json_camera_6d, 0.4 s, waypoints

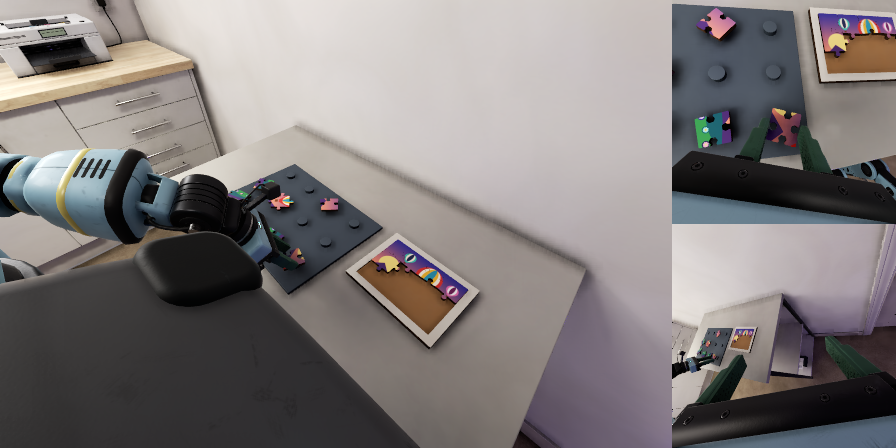R 444 219 -13, 10 -9 99, 85 52 -4, 110. L -100 65 570, 49 44 75, 42 64 -65, 40. Base. Head 44 45. Camera 502, 0 -71 -71
{"right": {"position": [0.444, 0.219, -0.013], "rotation": [0.511, -0.850, -0.130, 0.854, 0.519, -0.037], "gripper": 0.110}, "left": {"position": [-0.100, 0.065, 0.570], "rotation": [0.766, -0.631, -0.124, 0.421, 0.638, -0.645], "gripper": 0.040}, "base": [0.000, 0.000, 0.000], "head": [0.769, 0.784]}

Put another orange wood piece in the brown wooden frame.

{"right": {"position": [0.444, 0.219, -0.013], "rotation": [0.511, -0.850, -0.130, 0.854, 0.519, -0.037], "gripper": 0.110}, "left": {"position": [-0.032, 0.036, 0.584], "rotation": [0.525, -0.845, 0.102, 0.785, 0.436, -0.440], "gripper": 0.031}, "base": [0.000, 0.000, 0.000], "head": [0.768, 0.784]}
